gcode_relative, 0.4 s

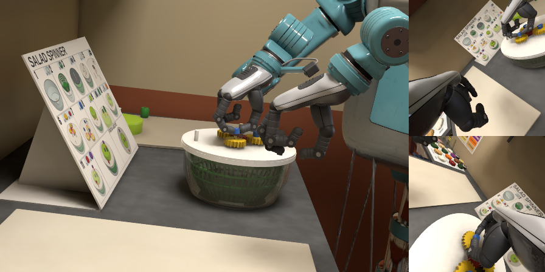R 442 -195 138, 0 0 -100, 95 -32 0, 3, tips 18 33 106, 18 57 108, 6 44 66. L 571 47 175, 0 0 -100, -57 82 0, 10, tips 18 -29 107, 18 -65 108, 7 -44 74. Base. Camera 1218 541 402, -67 -70 -25, -74 66 11

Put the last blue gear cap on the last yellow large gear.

T1 G91 G1 X0.1 Y0.0 Z-7.6 A0.0 B0.0 C0.0 S0.0
T2 G91 G1 X0.0 Y0.0 Z0.0 A0.0 B0.0 C0.0 S9.8
